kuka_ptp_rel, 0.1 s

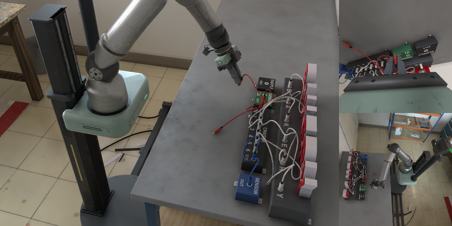R joints 0 34 46 121 -82 48 121, 490 233 939, 50 -13 -85, 29 96 2, 11. Torso joints 532. Base. Camera 589 -947 1764, -24 72 -65, 96 28 -4

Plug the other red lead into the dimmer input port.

PTP_REL {A1 -2.03, A2 2.49, A3 -1.70, A4 -3.17, A5 -3.21, A6 2.07, A7 1.52}
GRIP(0.4)
